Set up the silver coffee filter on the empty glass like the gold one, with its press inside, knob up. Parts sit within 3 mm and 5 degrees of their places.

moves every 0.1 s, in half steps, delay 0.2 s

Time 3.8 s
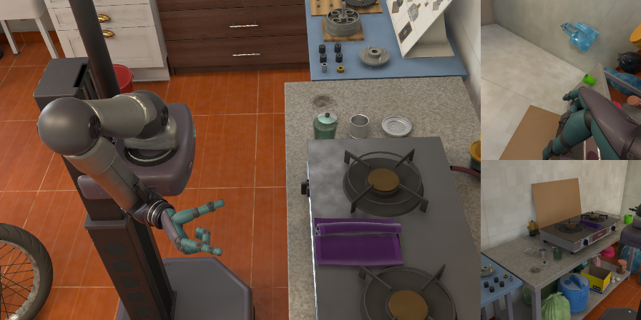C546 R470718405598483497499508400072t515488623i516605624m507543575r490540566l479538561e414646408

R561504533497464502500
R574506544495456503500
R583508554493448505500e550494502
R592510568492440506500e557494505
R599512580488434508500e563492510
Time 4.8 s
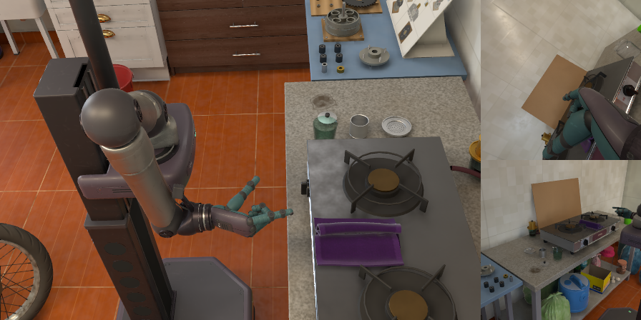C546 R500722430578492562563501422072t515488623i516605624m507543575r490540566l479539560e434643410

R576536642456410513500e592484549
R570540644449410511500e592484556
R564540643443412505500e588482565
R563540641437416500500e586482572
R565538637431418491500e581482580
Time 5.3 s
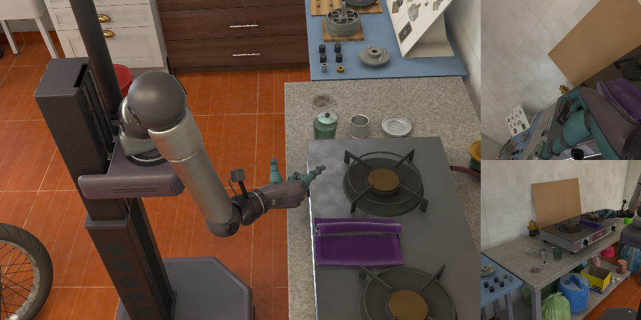C546 R515731460525519595597495476072t515488623i516605624m507543575r490540566l479539560e453641418

R571532636430422483500e576482586
R578522635429428474500e569484593
R586510640429434464500e562484598
R594496644432440454500e555484601
R602482648439446450500e548488603
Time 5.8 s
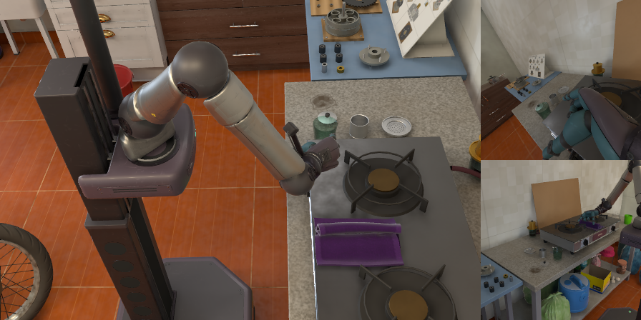C546 R528740488475562574592493538072t515488623i516605624m507543575r490540566l479539560e470638434

R605472649445454448500e546494602
R604468645451462449500e543500602
R603474629457472455500e542506600
R602488602460482462500e543518599
R603506572460490469500e546528599
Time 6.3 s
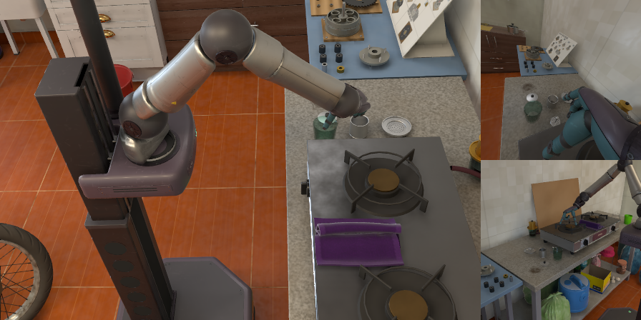C546 R552739519484595525565491576072t515488623i516605624m507543575r490540566l479539560e483636459

R603518551459498475500e543536599
R601520542461502476500e540538601
R597514543463504474500e533540601
R589504545464504472500e523538601
R583492550467504469500e515538596
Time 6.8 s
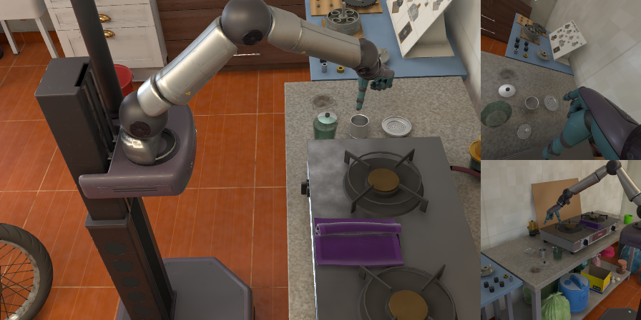C546 R572740532501600499559500581072t515488623i516605624m507543575r490540566l479539560e490641476

R574482556470502467500e507536592
R565476560476502468500e503534585
R556472561479500469500e499532580
R546468560482500471500e496528573
R536466560485498471500e492524563
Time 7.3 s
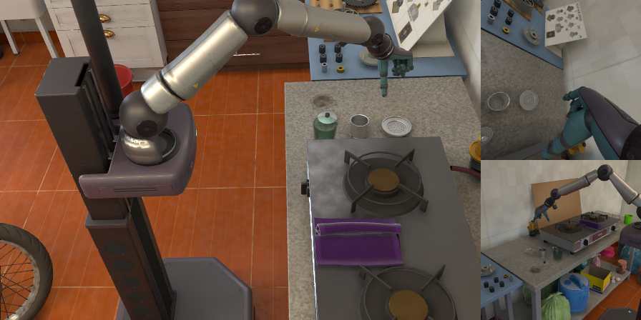C546 R592738545524594475561506579072t515488623i516605624m507543575r490540566l479539560e493650499

R528464556489498474500
R519468550493498478500
R514472539493498483500
R508480529497498488500
R504488517497498492500
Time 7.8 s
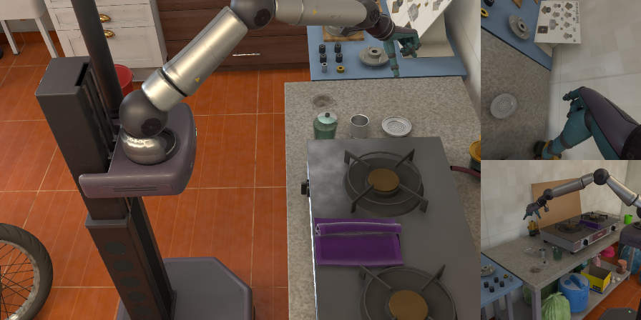C546 R599732556540586467561502579072t515488623i516605624m507543575r490540566l479539560e492653509

R500492507
hold
hold
hold
hold
hold
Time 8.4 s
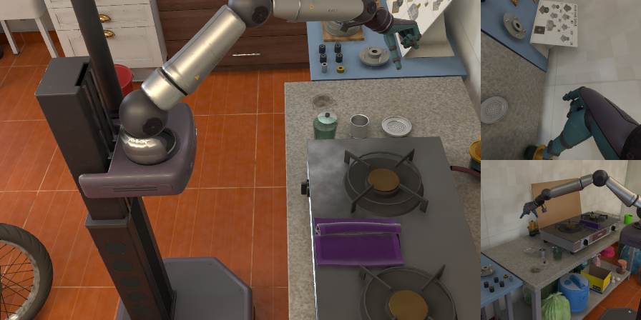C546 R601729560545583466560500580072t515488623i516605624m507543575r490540566l479539560e490654512

R495496496
hold
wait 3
R498516497
R496538498
R496572498
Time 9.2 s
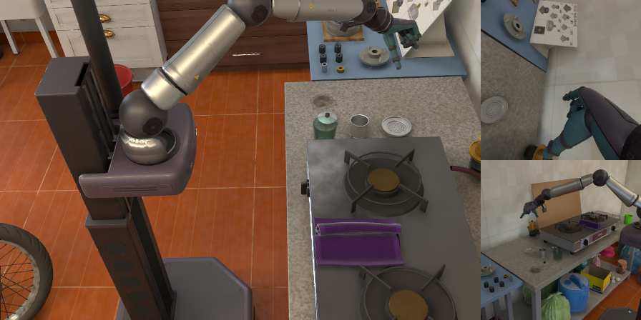C546 R601729560545583466560500580072t515488623i516605624m507543575r490540566l479539560e490654512

R497600499
R497622499
R499632498
R498636497
R498634497501500497500
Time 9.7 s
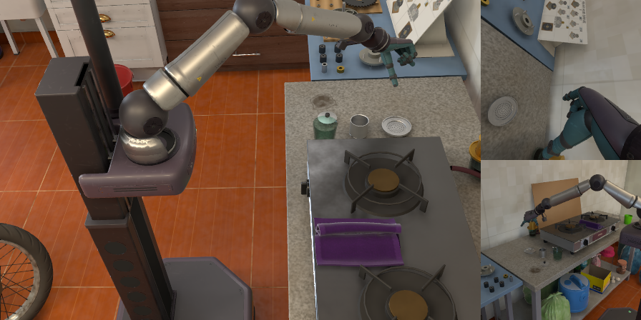C546 R601747560544583466560501580072t515488623i516605624m507543575r490540566l479539560e492661516

R496624498
R496608498
R497582499
R498560497
R498534497
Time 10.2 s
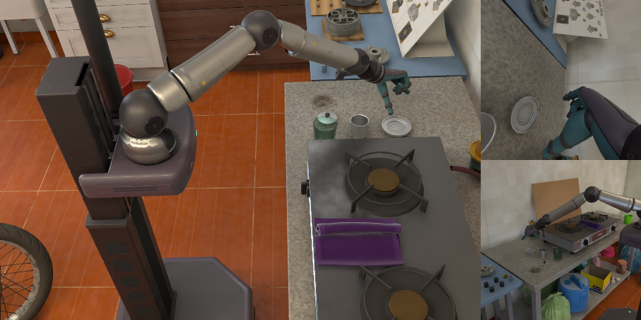C546 R601773560545582466561500580072t515488623i516605624m507543575r490540566l479539560e495678523

hold
hold
hold
hold
hold
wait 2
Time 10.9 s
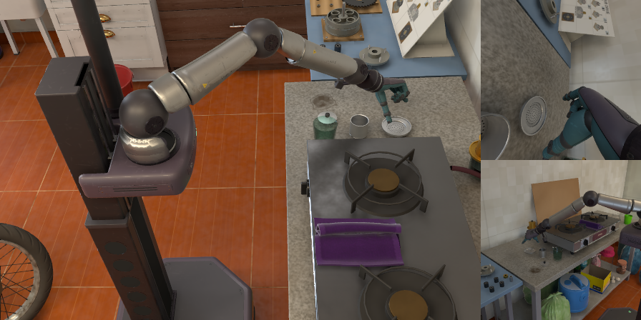C546 R601780559545582466560500580072t515488623i516605624m507543575r490540566l479539560e496684525

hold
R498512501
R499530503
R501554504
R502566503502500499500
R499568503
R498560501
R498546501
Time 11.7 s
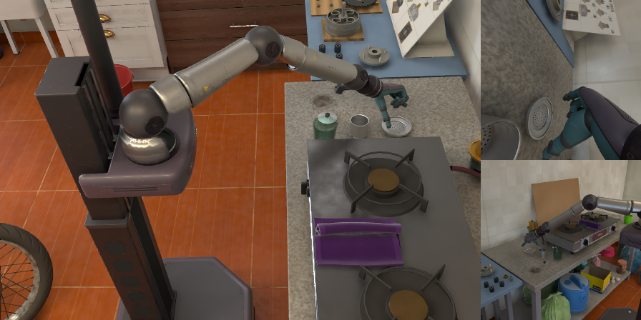C546 R601787560545582466561500580072t515488623i516605624m507543575r490540566l479539560e497692525

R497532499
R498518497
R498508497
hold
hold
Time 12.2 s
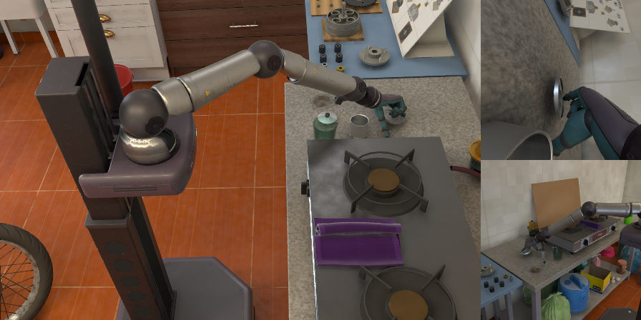C546 R601797561546582466561499580072t515488623i515606624m507543575r490540566l479539560e497701526

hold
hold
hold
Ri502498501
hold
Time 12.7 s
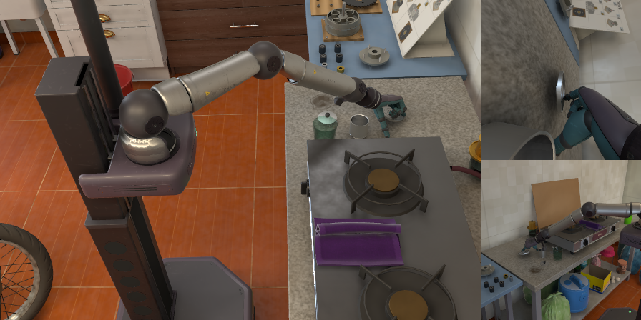C546 R602797561546582467560498580073t515488623i514607623m507543575r490540566l479539560e497702526

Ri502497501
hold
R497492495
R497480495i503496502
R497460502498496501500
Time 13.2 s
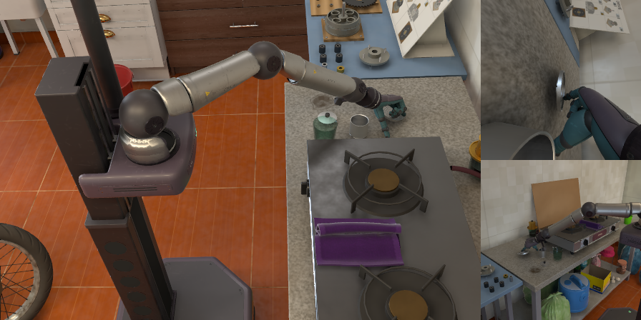C546 R602797561546582467560498580073t515488623i514607623m507543575r490540566l479539560e497702526

R496440515498492501500i501498501
R496436527500482500500
R494446533499472498500i498502499
R494460538498464497500
R494470541498458497500
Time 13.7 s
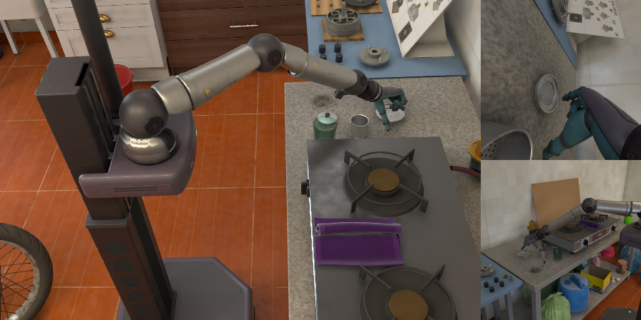C546 R601789563547582468557499582071t515488623i517604625m507543575r490540566l479539560e498694524

R495476542498458497500
R497476546499458496500
R499478544499468496500
R499482537501478497500
R499486527
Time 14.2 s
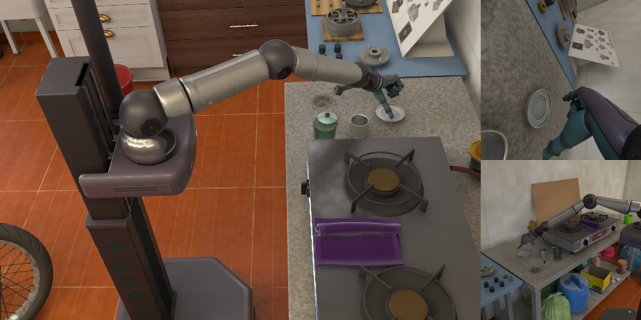C546 R601783573556581481532500595071t515488623i515604624m507543575r490540566l479539560e505693511

hold
hold
hold
hold
hold
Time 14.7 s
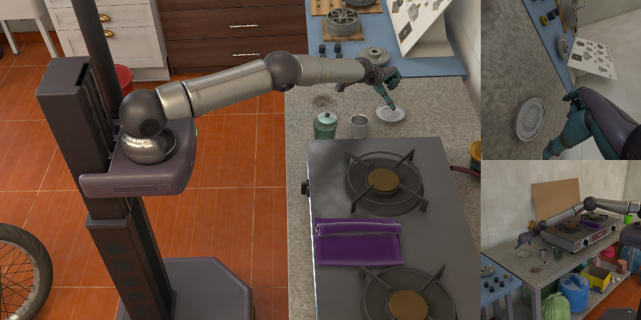C546 R601781578559580486522500597071t515488623i515604624m507543575r490540566l479539560e506698507

hold
R493512497
R491526494
R487548492502500499500
R488560489
R489562491
R493556493
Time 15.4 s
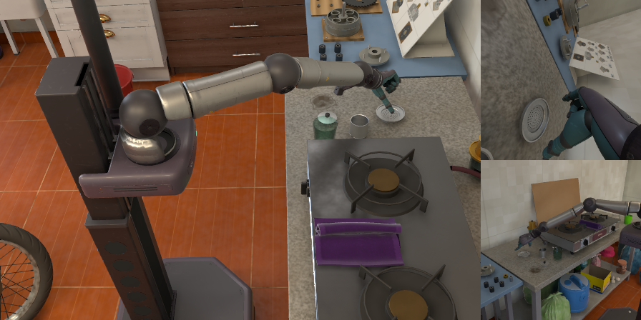C546 R600786578559580487522500597071t515488623i515604624m507543575r490540566l479539560e506701507

R495540496
R496528498
R496516498
hold
hold
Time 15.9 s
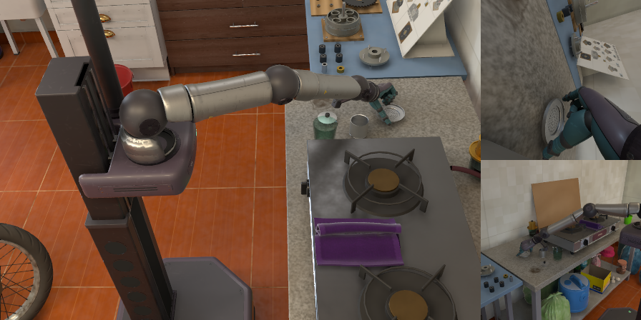C546 R600797577559580487523499597071t515488623i515604624m507543575r490540566l479539560e506710508

hold
hold
hold
R498496497
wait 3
Rt500505501i500495501
Rt500512501i500490501
R498496497t500508501i500495500
R498496497500498500500t500504501i500501500
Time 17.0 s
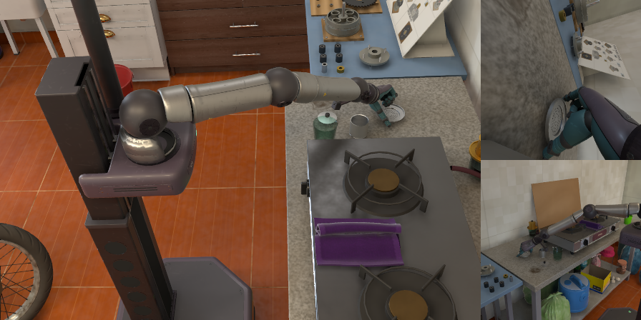C546 R600797577559580487522499597069t515489623i515602625m507543575r490540566l479539560e506710508

Rt500506502i500496501m500500497r500501498l500500498
Rt500507502i500491502r500500497l501500497
Rm500500497
R496498498t500510502m500500497r500500497l501500497
Ri501495501m500500497r500500497
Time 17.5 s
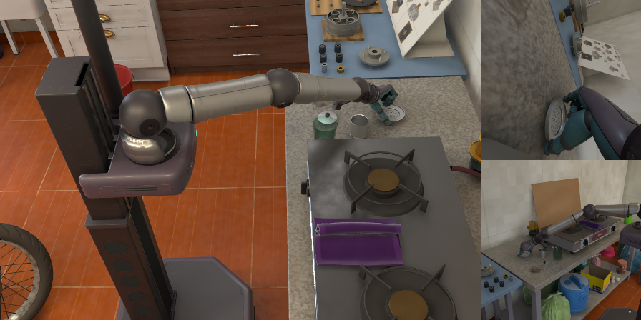C546 R600797577559580488522499598063t515493624i515599626m507543573r490540565l479539558e506710507

Rm500500497l500500497
Rm500500497r500500497
hold
Rm500500497r500501497l500501498
hold
Rm500500497r500501498l500501498
hold
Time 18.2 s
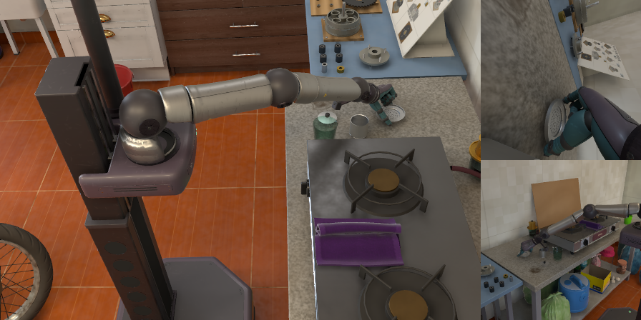C546 R600797577559580488522499598064t515492624i515597626m507544566r490540559l479540553e506710507

Rt500515503i500491502m500501498r500501499l500501499
Rt500516503
Ri501490502m500501499r499501499l500501499
Rr499501499
hold
hold
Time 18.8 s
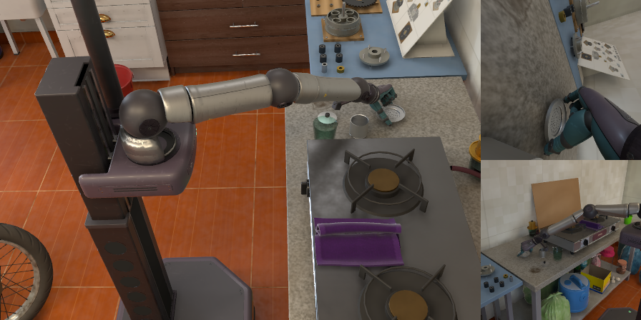C546 R600797577559580488522499598063t514494625i514598626m507545563r490542557l478541551e506710507

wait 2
R497498499500498500500t500507501i500494501
Rt500499500i500499500
R498498497500498500500t500498500i500502500
Rt500496499i500503499
hold
